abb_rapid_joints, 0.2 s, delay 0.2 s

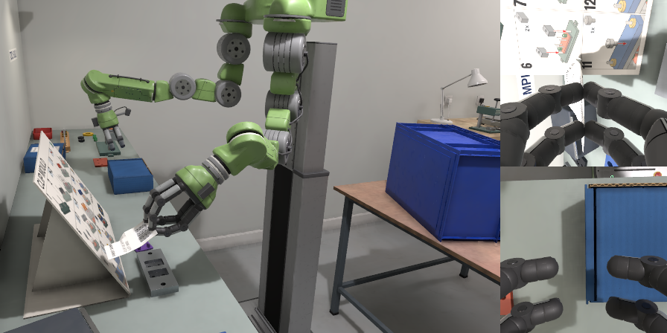R joints 11 7 78 12 56 -146 -43, 506 -289 105, -26 0 -96, 0 100 0, 34, tips 18 -25 131, 18 25 130, -18 25 131, -18 -25 131. L joints 50 -16 59 68 63 -86 -22, 533 513 154, 80 5 -60, -60 -2 -80, 0, tips 19 5 146, 18 -7 145, -18 -5 146, -18 7 146. Torso joints 826. Base. Camera 677 1243 505, -41 -86 -29, -91 42 5
T_ROB_R: MoveAbsJ [10.6,6.9,78.5,11.6,55.6,-146.1,-42.7], vmax, fine, tool0;
T_ROB_R: g_MoveTo 34.2;
T_ROB_R: Set_thumb [18.3,-25.4,130.8];
T_ROB_R: Set_index [18.4,24.9,130.2];
T_ROB_R: Set_middle [-18.4,24.9,130.9];
T_ROB_R: Set_ring [-18.4,-24.8,130.7];
T_ROB_L: MoveAbsJ [50.5,-15.9,58.5,68.2,63.2,-86.5,-21.7], vmax, fine, tool0;
T_ROB_L: g_MoveTo 0.0;
T_ROB_L: Set_thumb [19.0,5.2,145.7];
T_ROB_L: Set_index [18.4,-6.8,145.2];
T_ROB_L: Set_middle [-18.4,-5.1,145.5];
T_ROB_L: Set_ring [-18.4,7.5,146.4];
Set_torso [825.9];
Set_base [0.0,0.0,0.0];

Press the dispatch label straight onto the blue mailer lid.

T_ROB_R: MoveAbsJ [10.6,7.1,78.2,11.6,55.6,-146.0,-42.7], vmax, fine, tool0;
T_ROB_R: g_MoveTo 34.5;
T_ROB_R: Set_index [18.4,25.2,130.7];
T_ROB_R: Set_middle [-18.4,25.1,131.1];
T_ROB_R: Set_ring [-18.4,-24.9,131.0];
T_ROB_L: MoveAbsJ [33.6,-21.8,76.7,65.3,54.7,-116.4,10.1], vmax, fine, tool0;
T_ROB_L: g_MoveTo 0.5;
T_ROB_L: Set_thumb [16.7,1.3,142.2];
T_ROB_L: Set_index [18.4,2.4,140.8];
T_ROB_L: Set_middle [-18.4,-1.7,141.1];
T_ROB_L: Set_ring [-18.4,0.8,143.8];
Set_base [-0.1,0.0,0.0];
